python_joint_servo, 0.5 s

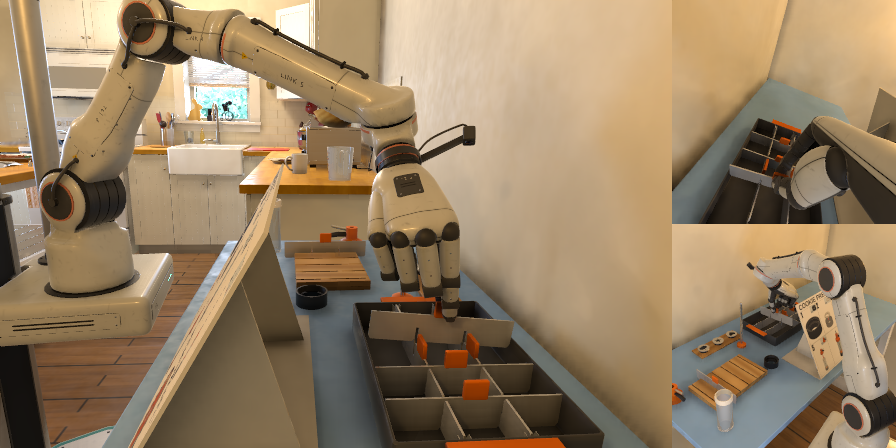R joints 27 27 87 -61 63 90, 627 -420 98, 23 -8 -97, -27 -96 1, 0, tips 22 54 176, 24 75 178, 9 64 89, -15 61 79, -31 60 72. Torso joints 432. Camera 372 -891 332, 21 95 -24, 98 -21 2
arm.servo_j([0.470, 0.477, 1.516, -1.071, 1.096, 1.569])
arm.gripper.move(0.000)
arm.move_thumb(0.022, 0.054, 0.176)
arm.move_index(0.024, 0.075, 0.178)
arm.move_middle(0.009, 0.064, 0.089)
arm.move_ring(-0.015, 0.061, 0.079)
arm.move_little(-0.031, 0.060, 0.072)
torso.move(0.432)

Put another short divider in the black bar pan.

arm.servo_j([0.478, 0.461, 1.580, -1.077, 1.011, 1.663])
arm.move_thumb(0.026, 0.072, 0.170)
arm.move_index(0.027, 0.058, 0.171)
